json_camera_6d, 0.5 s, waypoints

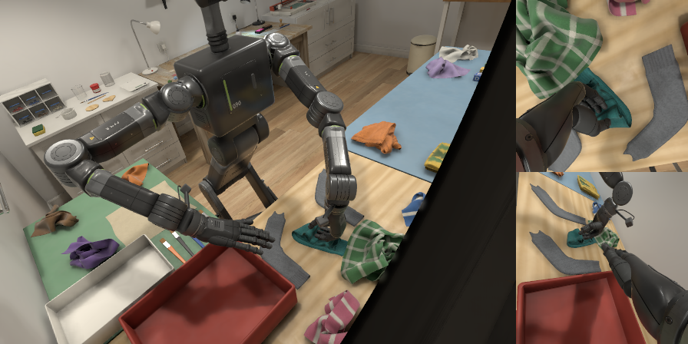R -63 207 808, 22 74 63, 97 -21 -10, 28, tips 56 104 74, 26 141 100, 4 153 102, -17 145 97, -40 123 85. L 183 187 948, -50 31 81, -67 -73 -13, 19, tips 14 -30 125, 21 -63 125, 4 -63 125, -13 -64 122, -28 -65 109. Base. Camera 1619, -17 -75 -64
{"right": {"position": [-0.063, 0.207, 0.808], "rotation": [-0.058, -0.635, 0.771, 0.973, -0.209, -0.098], "gripper": 0.028, "thumb": [0.056, 0.104, 0.074], "index": [0.026, 0.141, 0.100], "middle": [0.004, 0.153, 0.102], "ring": [-0.017, 0.145, 0.097], "little": [-0.040, 0.123, 0.085]}, "left": {"position": [0.183, 0.187, 0.948], "rotation": [-0.550, 0.609, -0.571, -0.671, -0.730, -0.132], "gripper": 0.019, "thumb": [0.014, -0.030, 0.125], "index": [0.021, -0.063, 0.125], "middle": [0.004, -0.063, 0.125], "ring": [-0.013, -0.064, 0.122], "little": [-0.028, -0.065, 0.109]}, "base": [0.000, 0.000, 0.000]}

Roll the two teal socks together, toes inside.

{"right": {"position": [-0.063, 0.206, 0.808], "rotation": [-0.058, -0.634, 0.771, 0.973, -0.209, -0.099], "gripper": 0.028, "thumb": [0.057, 0.104, 0.074], "index": [0.026, 0.144, 0.096], "middle": [0.004, 0.153, 0.102], "ring": [-0.017, 0.145, 0.097], "little": [-0.040, 0.123, 0.085]}, "left": {"position": [0.181, 0.177, 0.939], "rotation": [-0.552, 0.608, -0.571, -0.762, -0.646, 0.049], "gripper": 0.024, "thumb": [0.015, -0.026, 0.125], "index": [0.021, -0.067, 0.125], "middle": [0.004, -0.067, 0.125], "ring": [-0.013, -0.067, 0.122], "little": [-0.028, -0.070, 0.109]}, "base": [0.000, 0.000, 0.000]}
